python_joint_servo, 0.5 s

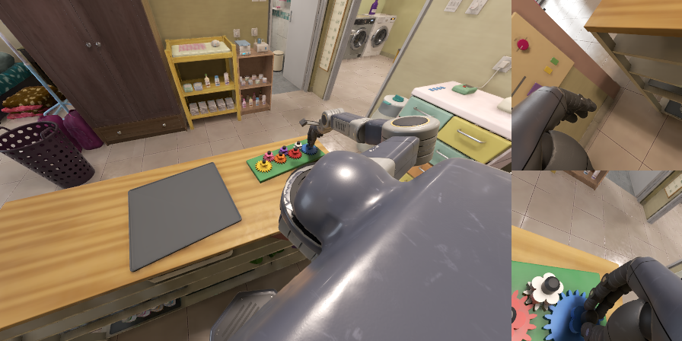R joints 97 89 -115 55 96 -33 13, 315 -772 868, -1 0 -100, 61 -79 0, 11, tips 15 33 125, 23 60 125, 6 58 126, -10 43 56, -22 42 51. L joints 107 4 -62 126 12 -92 -10, 331 409 875, 0 0 -100, -87 -50 0, 96, tips 15 12 123, 21 -106 124, 4 -106 125, -13 -107 122, -28 -104 102. Torso joints 561. Base. Head -50 48. Camera 83 -62 1421, 43 -51 -74, -76 -65 0
right.servo_j([1.701, 1.560, -2.005, 0.957, 1.674, -0.577, 0.225])
right.gripper.move(0.011)
right.move_thumb(0.015, 0.033, 0.125)
right.move_index(0.023, 0.060, 0.125)
right.move_middle(0.006, 0.058, 0.126)
right.move_ring(-0.010, 0.043, 0.056)
right.move_little(-0.022, 0.042, 0.051)
left.servo_j([1.873, 0.066, -1.079, 2.205, 0.205, -1.601, -0.178])
left.gripper.move(0.096)
left.move_thumb(0.015, 0.012, 0.123)
left.move_index(0.021, -0.106, 0.124)
left.move_middle(0.004, -0.106, 0.125)
left.move_ring(-0.013, -0.107, 0.122)
left.move_little(-0.028, -0.104, 0.102)
torso.move(0.561)
base.move(0.000, 0.000, 0.000)
head.move(-0.865, 0.835)

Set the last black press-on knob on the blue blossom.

right.servo_j([1.700, 1.561, -2.004, 0.956, 1.675, -0.578, 0.223])
right.gripper.move(0.017)
right.move_thumb(0.014, 0.029, 0.125)
right.move_index(0.024, 0.063, 0.126)
right.move_middle(0.006, 0.062, 0.126)
right.move_little(-0.021, 0.041, 0.051)
